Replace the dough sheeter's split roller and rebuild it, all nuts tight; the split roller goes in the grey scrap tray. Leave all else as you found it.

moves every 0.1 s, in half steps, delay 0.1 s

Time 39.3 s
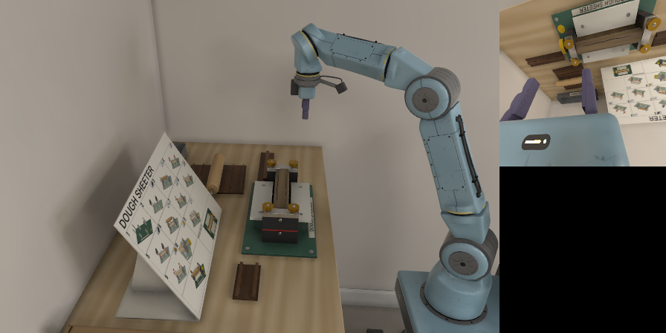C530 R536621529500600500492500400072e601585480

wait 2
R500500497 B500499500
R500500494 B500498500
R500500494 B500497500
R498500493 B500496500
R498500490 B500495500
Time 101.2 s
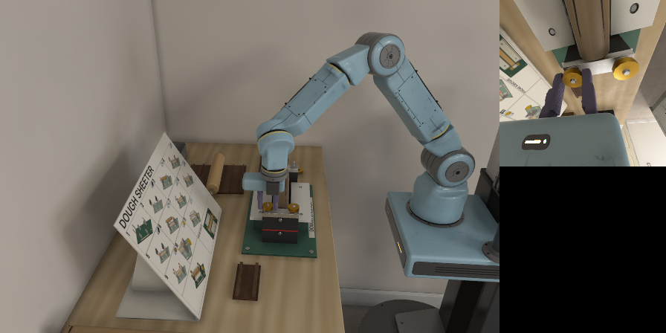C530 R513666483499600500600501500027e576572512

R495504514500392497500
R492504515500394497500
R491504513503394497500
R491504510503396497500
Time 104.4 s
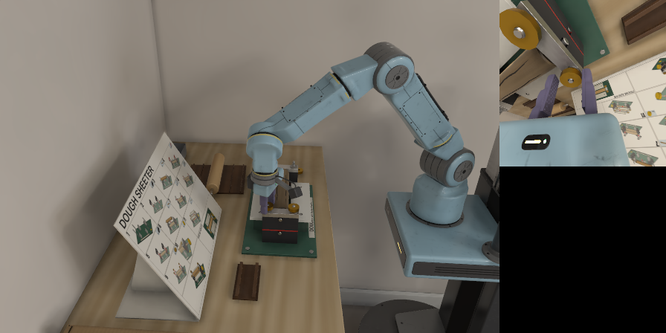C530 R507667480500600500448500415038e577575494

R489500515500618500500
R492500517499618501500
R495498517499616501500
R501500517500616500500
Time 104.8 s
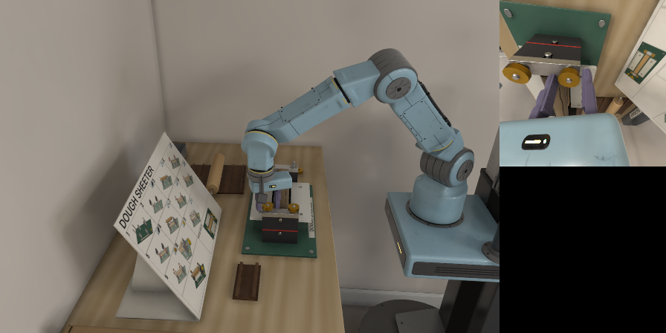C530 R504667483500600500401500488038e578577487

R505502518500618500500
R509500517500618500500
R512498514500616500500
R515500511500616500500
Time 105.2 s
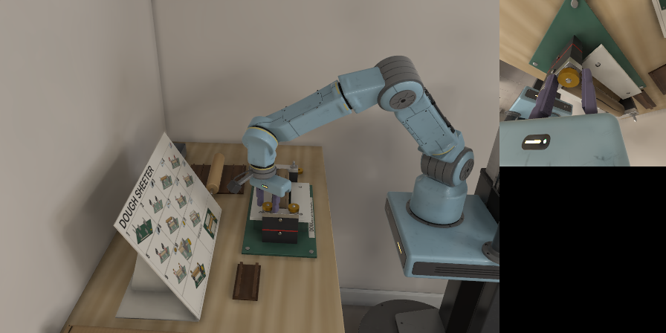C530 R506666487500600500429500570038e579579480

R517502508500614500481e515520448
R511500499500576500500
R505500491
R497500494500464500500
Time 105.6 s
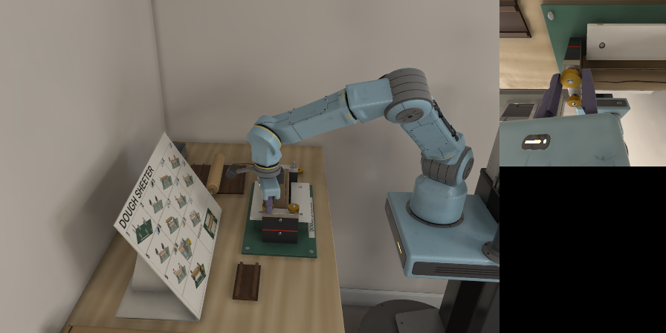C530 R509667487500600500488500599028e582583470

R490500499500412500500
R488500495500386500500
R490500493500382500500
R491500492500378500500
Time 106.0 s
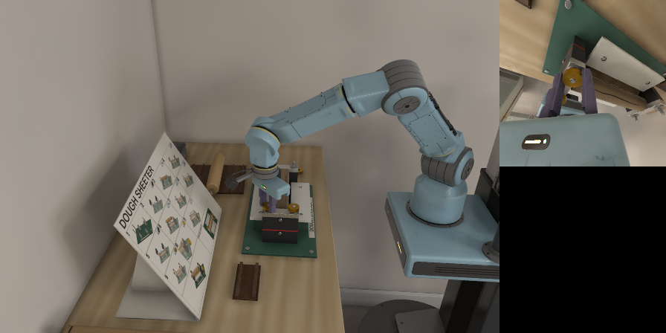C530 R507667486500600500431500572027e581580476

R494500492500380500490
R497500492500382500500
R500500492500380500500
R502502491500382500500
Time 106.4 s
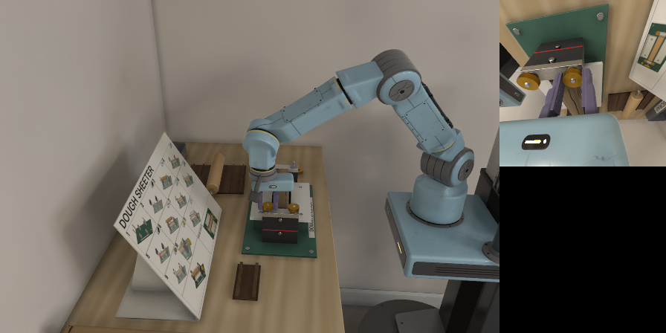C530 R506666483500600500400500490027e579577485

R504502493500382500500
R508502494500380500500
R508502497500380500500
R511502499500380500500
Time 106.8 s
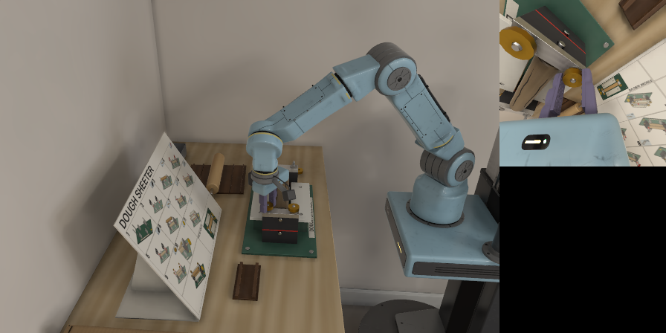C530 R507666480500600500445500417027e578575492

R511502502500380500500
R512502505500382500500
R512502508501380499500
R509502511501382499500
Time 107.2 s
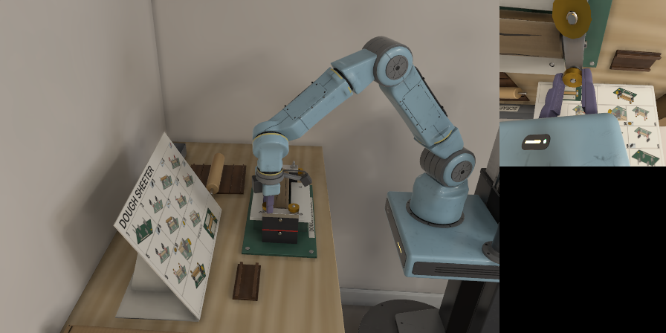C530 R510666480500600500531500405027e578573500

R508502512501386499500
R505502515501386499500
R504502517501388499500
R501504517500388497500
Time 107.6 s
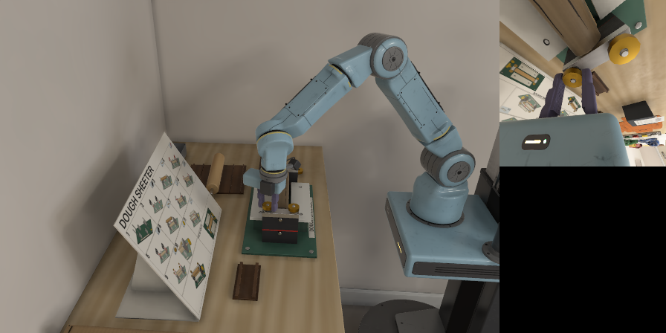C530 R512666482500600500593500463027e577572508

R498504517500392497500
R496504516501392499500
R494504516501392499500
R492504515501394496500
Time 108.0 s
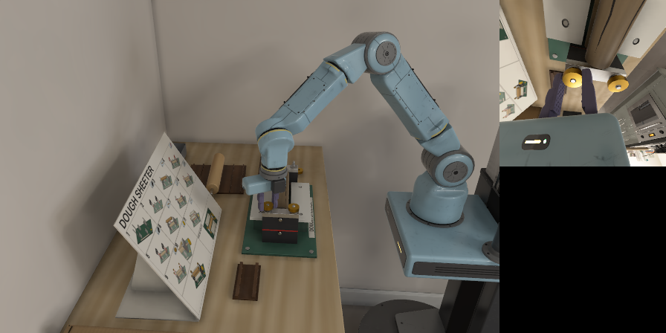C530 R512666485499600500590501543027e575572516

R489504512503394497500
R488504510503392497500
R488504508503392497500
R489504506501398499500
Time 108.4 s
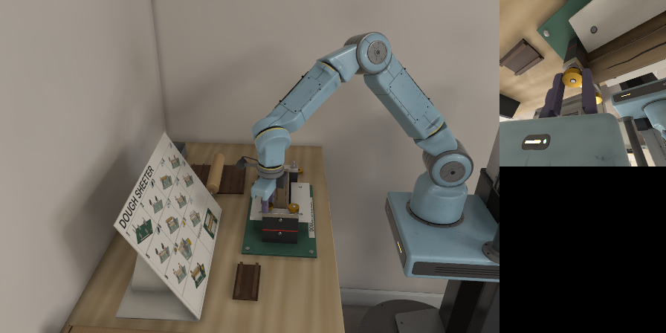C530 R510666486499600500530501595027e572575523

R490504505501430499500
R496504504501470499500
R499504504501492499500
hold
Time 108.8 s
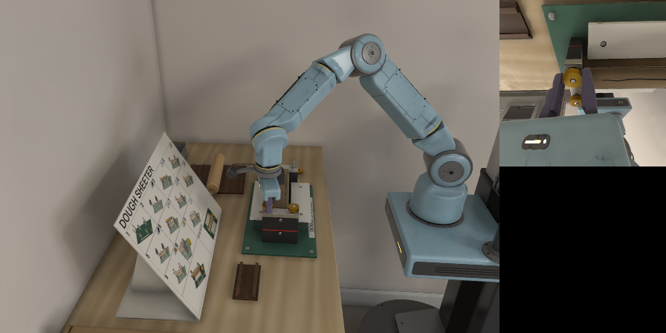C530 R509666486499600499489501599027e570577527

R499504504501500499511
R499504507
R499502510501502499500
R505500507500532500500
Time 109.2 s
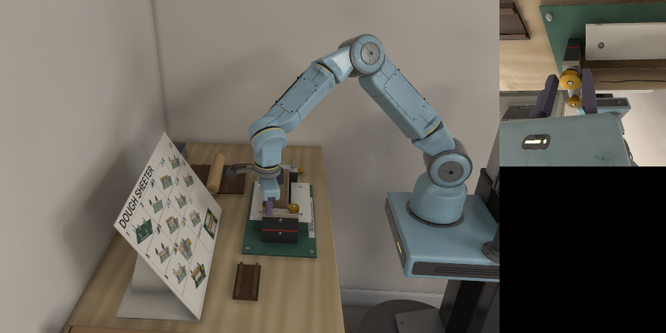C530 R508666488500600500489500599038e570577528

R511500502500572500500
R517500496501596501500
R515498492501604501500
R514498491500604503500
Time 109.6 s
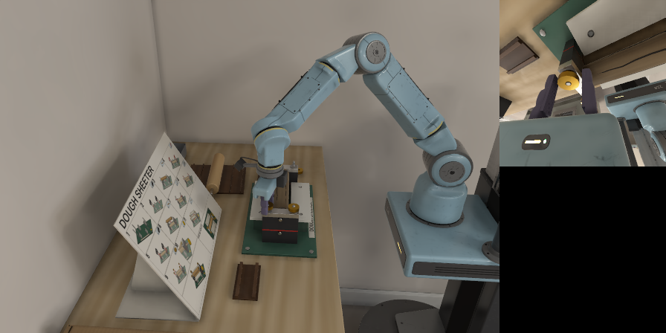C530 R511666488500600500544500590038e572575525

R512500490500602503500
R511500485499606501500
R506500484500606500500
R504500484501606501500
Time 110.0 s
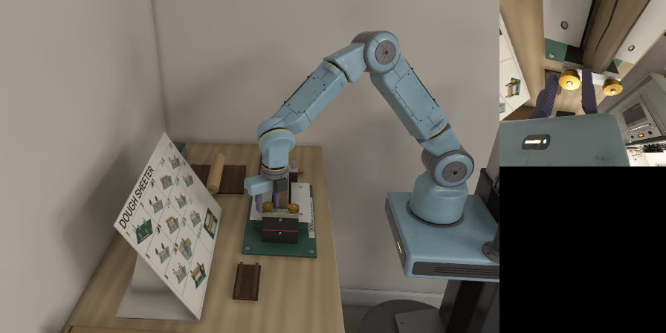C530 R513666485500600500595500532038e576572518

R499500483501608501500
R496498483500608500500
R492500485499610501500
R489500485501612501500
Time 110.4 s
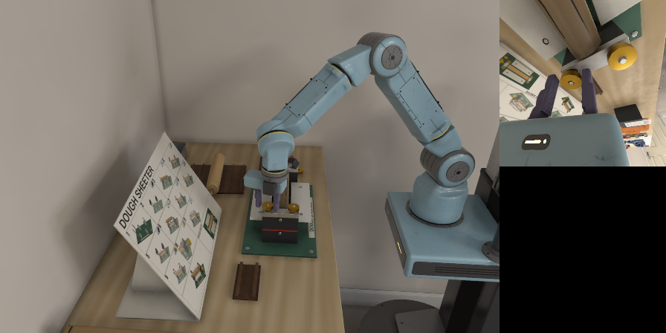C530 R513666482500600500587500451038e577571510

R487500488501612501500
R484500491500614500500
R483500495500616500500
R480500498501618501500e499512456
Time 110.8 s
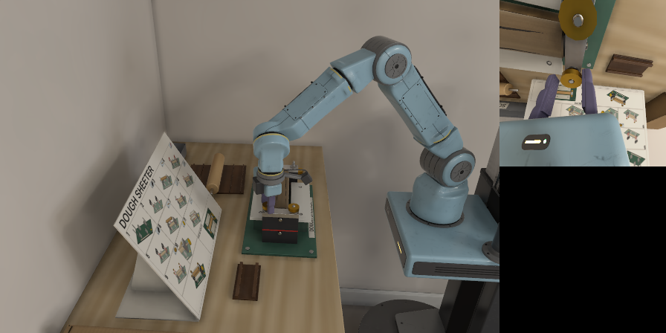C530 R510666479500600500519500402038e578572501

R482498502501618501500e501512457
R485500508500616500500
R484500512499616501500
R488500513500618500500
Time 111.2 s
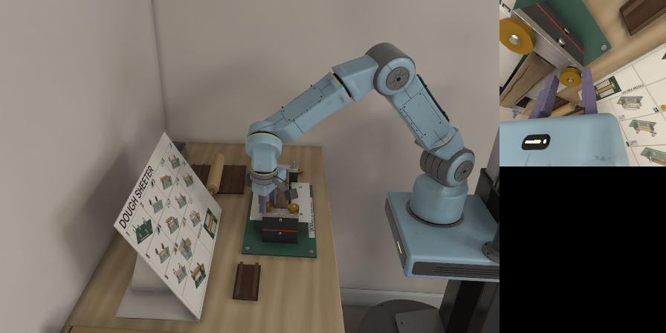C530 R506666480500600500435500424038e577575493

R492500515500616500500
R495502517500618500500
R499500518500620500500
R504500520500618500500
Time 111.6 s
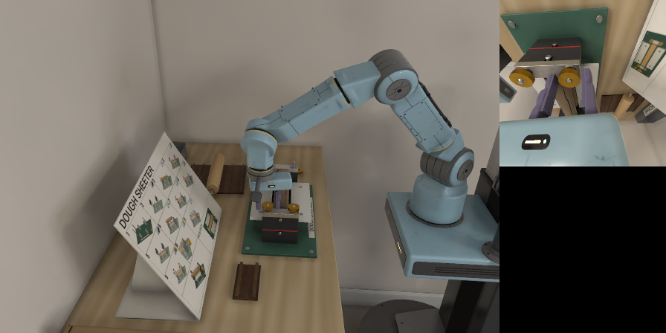C530 R505666484500600500400500504038e578577486

R506500517500616500500
R511500515500616500500
R515500511500616500500
R517500508500616500500
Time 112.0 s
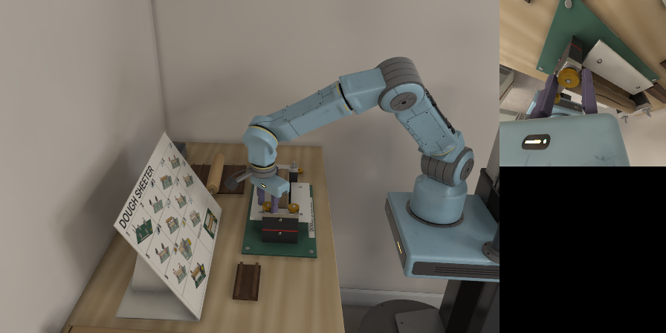C530 R506666487500600500440500580038e580580479

R514500502500592500481
R507500495500542500500
R498500493500482500500
R493500496501426501500
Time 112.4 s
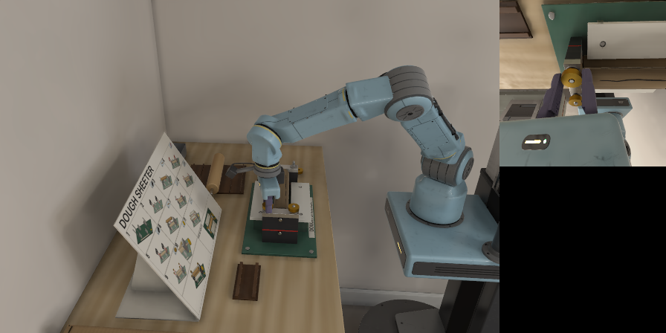C530 R509666487500600499487501599027e582582472

R489500498501392501500
R488500495500384500500
R491500492500378500500
R494500492501380501500
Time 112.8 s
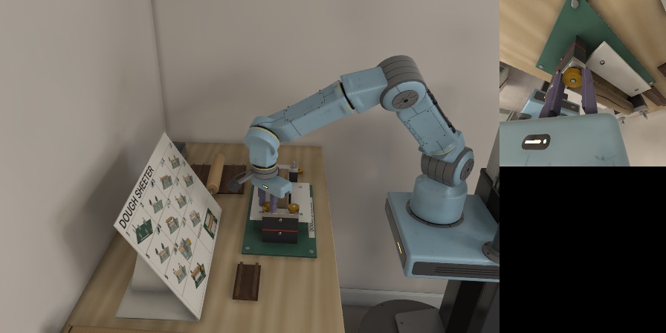C530 R506666485500600499420500561027e580579479

R495500490500380500500
R498500490500382500500
R502500491501382501500
R504500493500380500500
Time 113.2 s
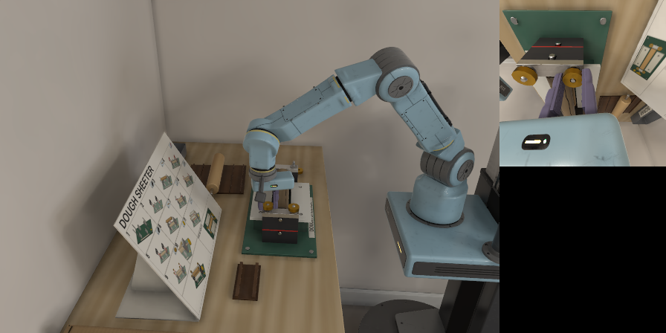C530 R506666482500600500403500476027e578576487

R507500493500378500500
R508502497500380500500
R510502498500380500500
R511502502500380500500
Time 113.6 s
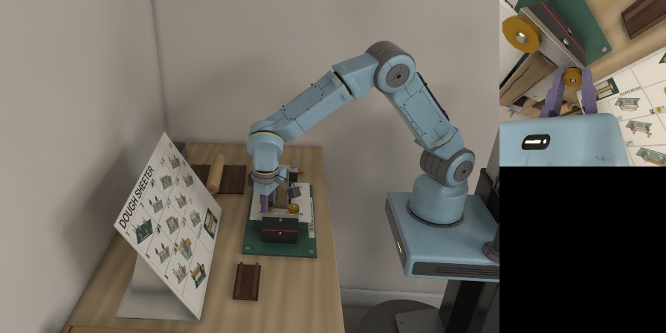C530 R508666480500600500459500409027e578574495

R512502505500382500500
R512502508500378500500
R510502509500380500490
R508502512501384499500
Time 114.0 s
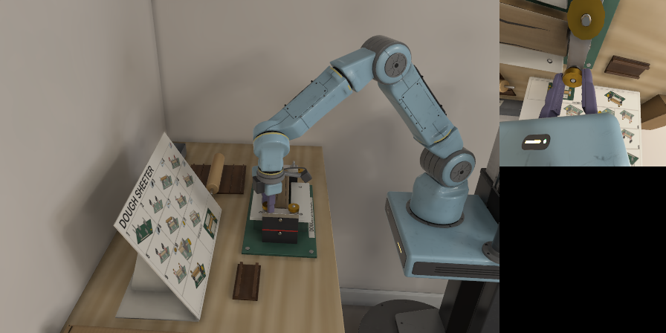C530 R511666480500600500546500411027e578572502

R506502514501388499500
R505502515501388499500
R501502517501386499500
R499504516500390497500
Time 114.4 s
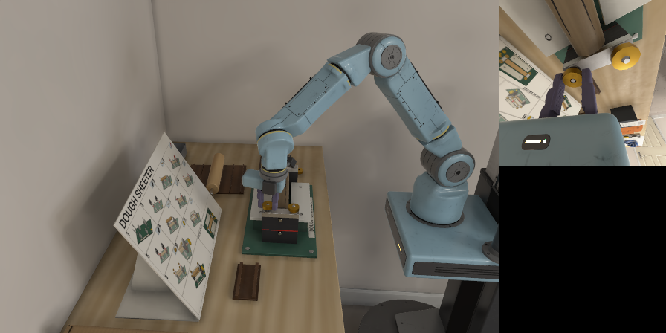C530 R512666482500600500597500476027e577571510

R496504516500392497500
R494504516501392499500
R492504515501392499500
R491502513503394497500
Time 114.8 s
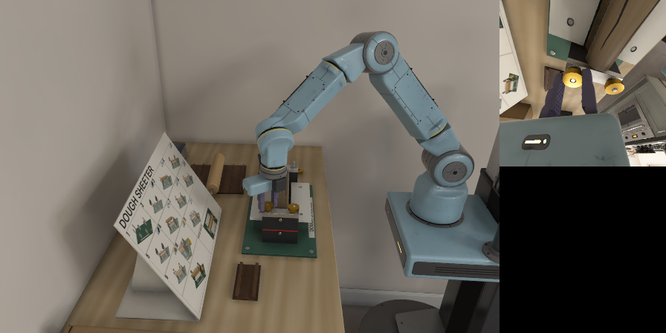C530 R512666485499600499583501555027e575572518

R489500512503396497500
R489498509503394497500
R488494508503396497500
R489492503501412499500
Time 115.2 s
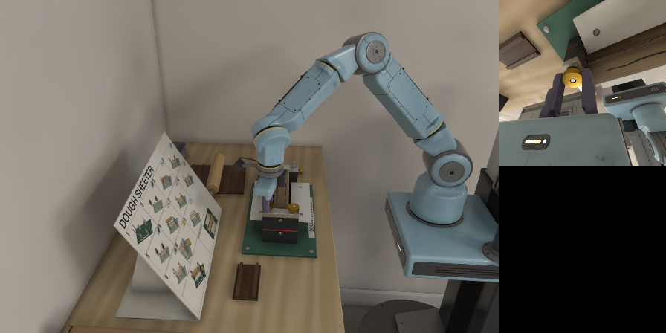C530 R510665487500600500519500598027e572575525

R494496503500454500500
R497498503500486500500
hold
hold
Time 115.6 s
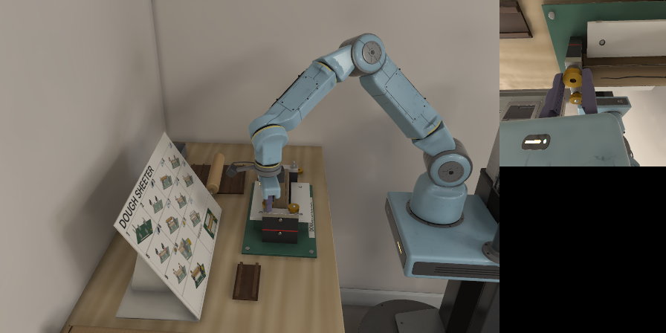C530 R509664487500600500489500599027e570577527

R504476501500540500500
R511456497500582500500
R517456475501596501500
R520472451501596501500
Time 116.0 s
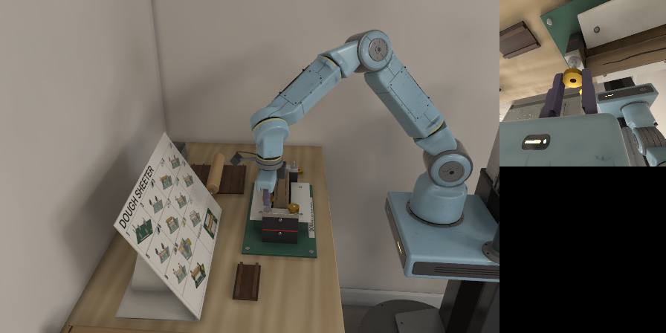C530 R510659486500600500528500596027e573574525

R521486433500592503500
R525494422500588503500
R525500420501584501500
R522504417500586500500
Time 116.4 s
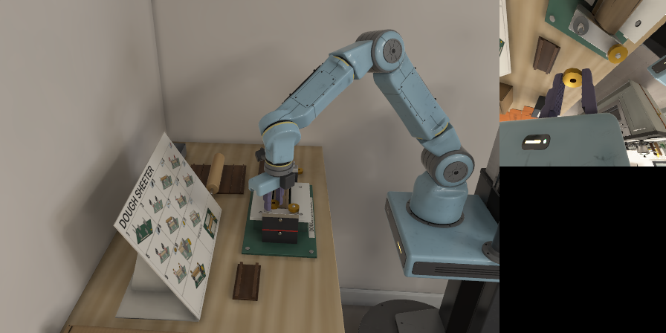C530 R515656471500600500583500556027e577571514

R521510421499586501500
R515522430500586503500
R514534431500590503500
R507556444500588500500
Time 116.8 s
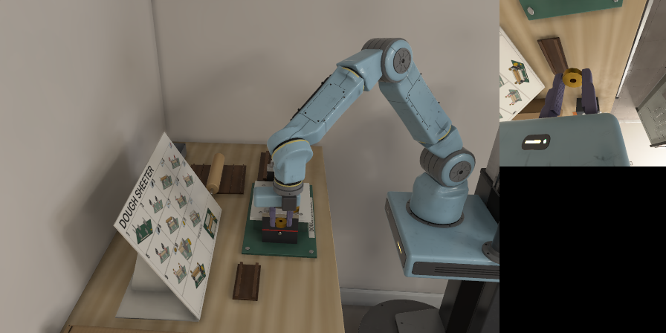C530 R520660454500600500600500493027e578572501

R504578460500588500500
R500594473499584501500
R498600485499576501500e479542449
R494590495500562500500
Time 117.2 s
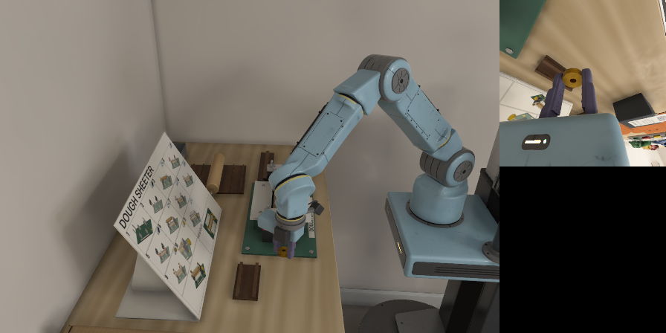C530 R520678446500600500576500435027e575579489

R494576497501550501500
R497554497501534501500
R499528499
R500516500
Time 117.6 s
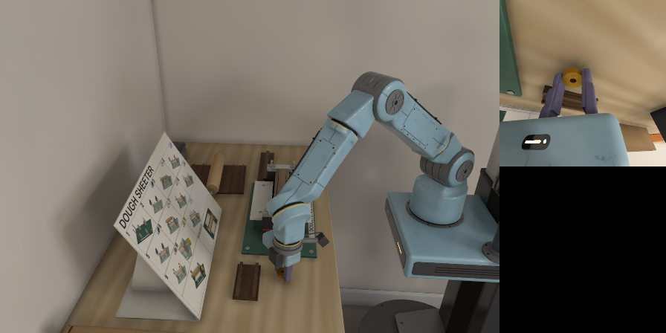C530 R519693445500600501551500414027e571587481

R501512501
hold
R500502500
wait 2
R500502500500500500513
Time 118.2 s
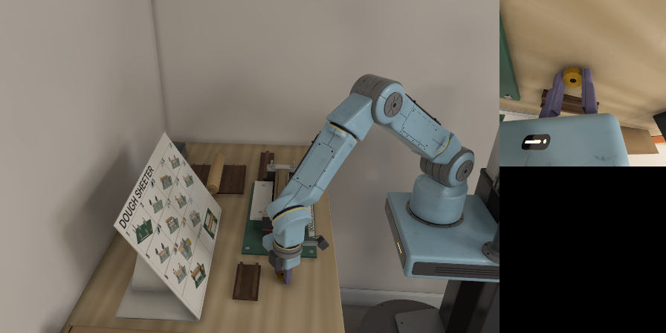C530 R520694445500600501551500414027e570588480

hold
R500502500
hold
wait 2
R498466496500526500500
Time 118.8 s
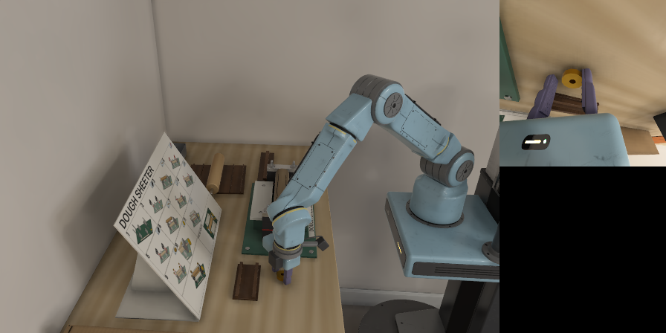C530 R520695445500600501551500414040e570588480

R495432490499554501500
R491414492499580501500
R484410496500602500500
R483412504500610500500
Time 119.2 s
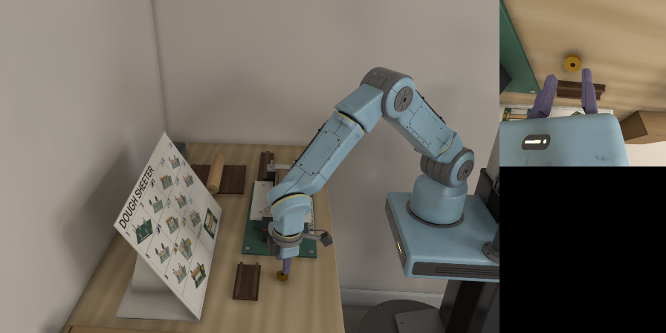C530 R518682444500600500516500401040e576583479

R483418509500612500500
R488434522500610500500
R492448533500610500503
R496462545500610500500
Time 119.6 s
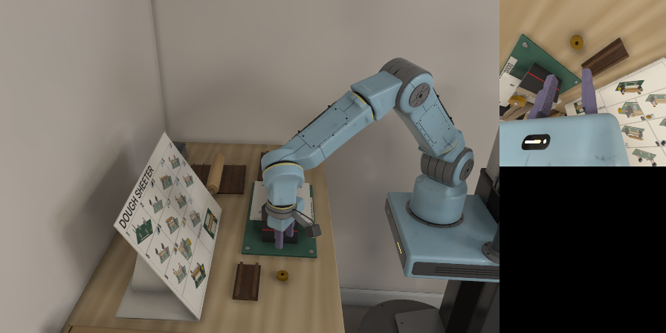C530 R515665446500600500437500422040e583579477

R501474552500610500500
R508482559500612500500
R513488566500612500500
R516496569500610500500
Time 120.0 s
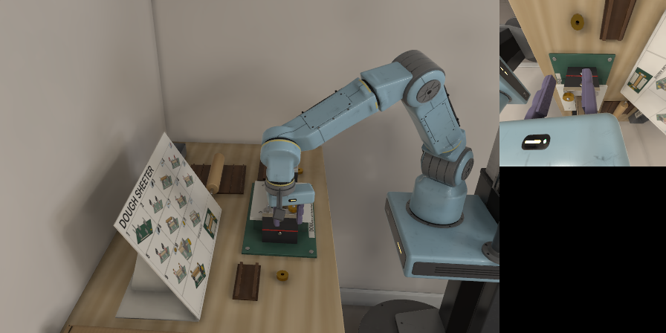C530 R515658458500600500400500497043e588575476

R520500567500610500500
R524500565500610500500
R527500565500612500500
R530500562501612499500
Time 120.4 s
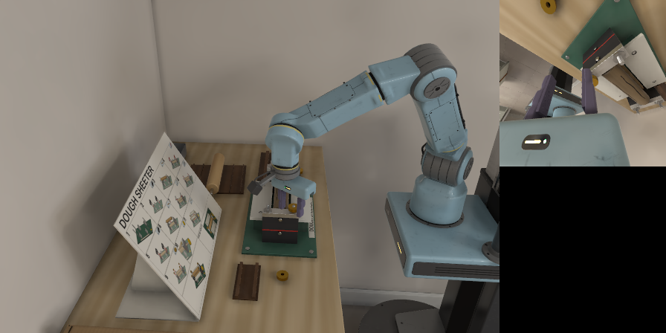C530 R519658473500600500431500573043e594572476

R531502555501610499500
R529512543500608500500e517512464
R525520531500598500500e511520456
R513516515501558499500e504514471
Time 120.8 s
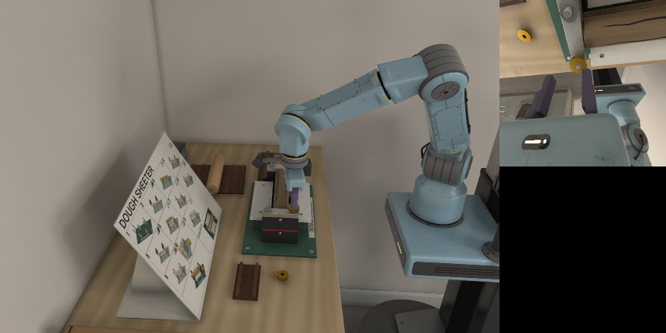C530 R526658485500600499510501600043e599572471

hold
R501502501501502501500
R500500500
hold
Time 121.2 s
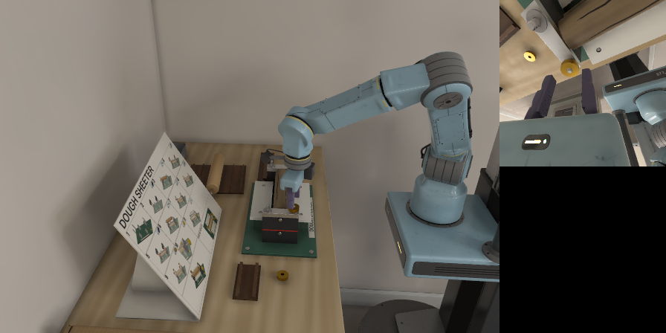C530 R528661487500600500535500594043e599574467

hold
hold
R501522499499500499497e491516483
R501542499e484532470
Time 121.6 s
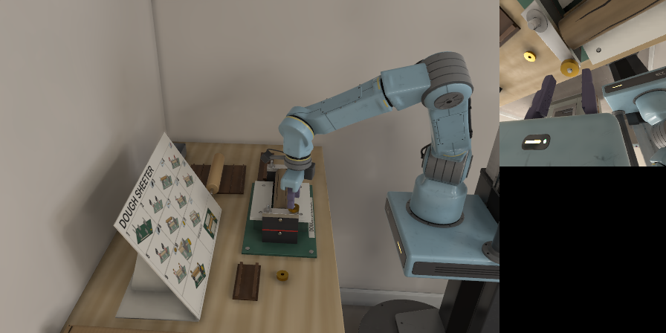C530 R528661487500600500535500594043e599574467

R498534496e488526475
R500514497501500501479e494510489
R498502496e498502496
R497502492500492500500
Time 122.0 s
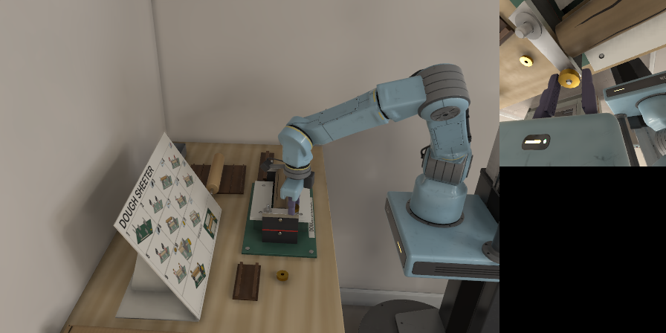C530 R528667486500600500535500594032e597578463

R494502500500452500500
R490502502500410500500
R489502501500390500500
R487502499500384500500
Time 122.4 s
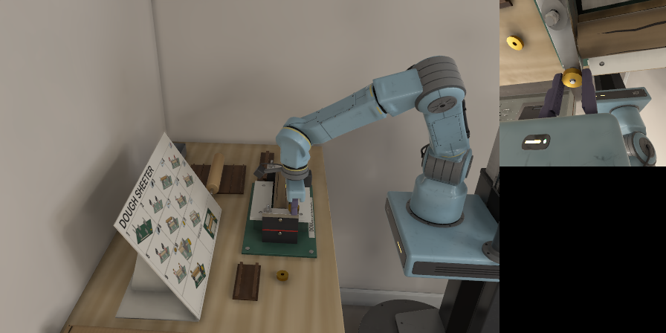C530 R526667485500600500491500600028e596576467

R490502496500388500500
R491502495500388500500
R493502493500388500500
R494500492500388500500
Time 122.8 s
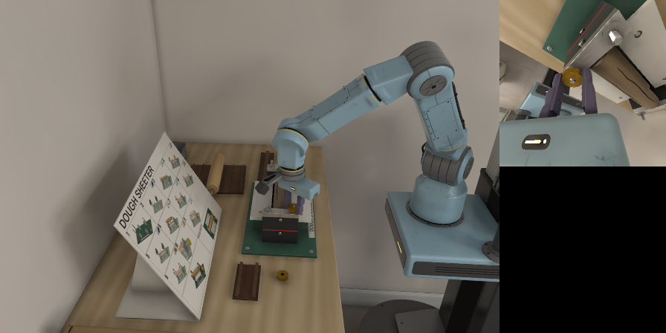C530 R523667484500600500419500559027e593571478

R497500489500386500500
R499500489500384500500
R501500490500386500500
R505502491500390500500
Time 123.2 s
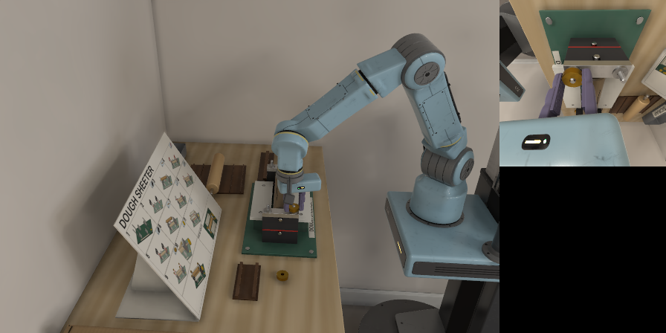C530 R523667481500600500403500477027e590569486

R507502493500388500500
R510502495500388500500
R511502497500390500500
R513502501499386499500
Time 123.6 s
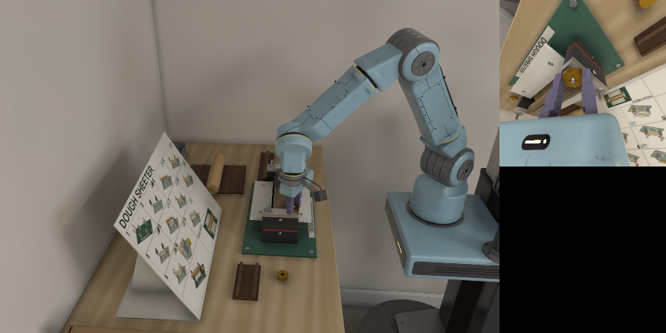C530 R524667479500600500452500412027e589567492

R513502504499388499500
R513502506500388500500
R513502509499388499500
R512502511499390499500
